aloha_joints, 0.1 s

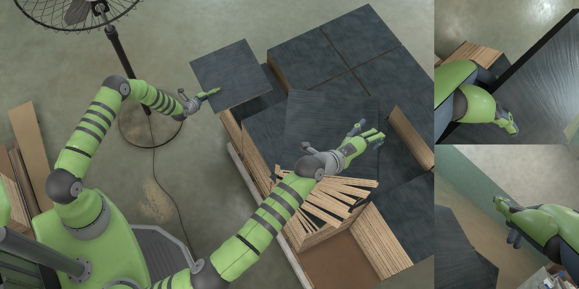R joints -2 48 28 50 105 -35 -149, 932 -162 1221, 48 -9 -87, 88 13 46, 0, tips 73 112 91, 22 80 122, 5 84 130. L joints 43 72 11 81 -1 -38 114, 766 561 658, 100 7 -4, 7 -47 88, 15, tips 14 -33 147, 22 -67 144, 5 -60 145. Torso joints 450. Camera 410 -478 2505, 11 39 -91, 90 -44 -8
[0.747, 1.256, 0.198, 1.419, -0.015, -0.667, 1.985, 0.13, 0.014, -0.033, 0.147, 0.022, -0.067, 0.144, 0.005, -0.060, 0.145, -0.029, 0.833, 0.483, 0.876, 1.839, -0.618, -2.596, 0.00, 0.073, 0.112, 0.091, 0.022, 0.080, 0.122, 0.005, 0.084, 0.130, 0.450]

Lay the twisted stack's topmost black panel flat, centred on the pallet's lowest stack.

[0.753, 1.269, 0.205, 1.414, -0.040, -0.698, 1.992, 0.00, 0.009, -0.055, 0.143, 0.020, -0.044, 0.137, 0.006, -0.044, 0.138, -0.031, 0.834, 0.484, 0.867, 1.848, -0.623, -2.607, 0.00, 0.073, 0.112, 0.091, 0.023, 0.080, 0.121, 0.005, 0.084, 0.130, 0.447]
